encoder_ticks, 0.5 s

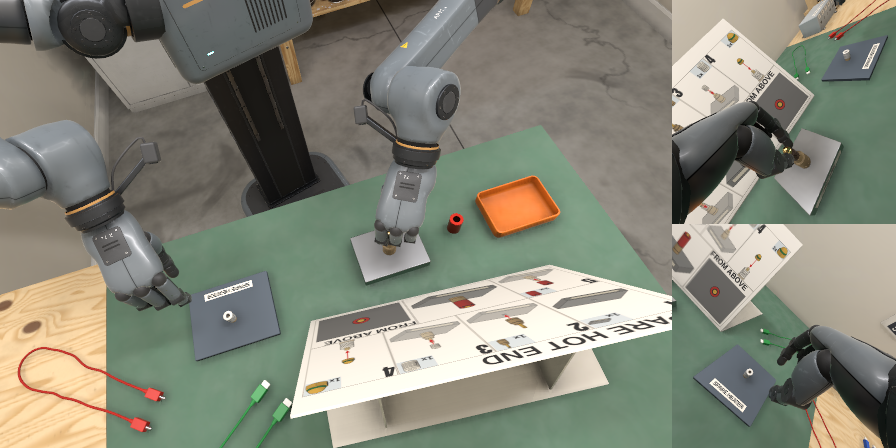R joints 7 120 -10 123 -97 42 -131, 482 -301 148, 5 -1 -100, 100 -8 5, 20, tips 17 21 124, 26 71 125, 6 44 75, -13 40 67. L joints 67 60 -72 118 62 -48 34, 563 25 88, 2 -4 -100, -69 72 -4, 0, tips 15 -35 123, 24 -57 125, 6 -45 64, -13 -42 57. Torso joints 623. Base. Camera 782 -133 653, -45 14 -88, 50 86 -11
2128,3410,1935,3451,949,2523,562,20,17,21,124,26,71,125,6,44,75,-13,40,67,2815,2735,1226,3388,2749,1502,2437,0,15,-35,123,24,-57,125,6,-45,64,-13,-42,57,623,0,0,2048

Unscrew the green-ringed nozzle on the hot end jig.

2131,3414,1932,3453,950,2521,564,20,17,21,124,26,71,125,6,44,75,-13,40,67,2794,2579,1221,3399,2450,1041,3106,0,19,-47,119,23,-43,119,6,-45,64,-13,-42,57,623,0,0,2048
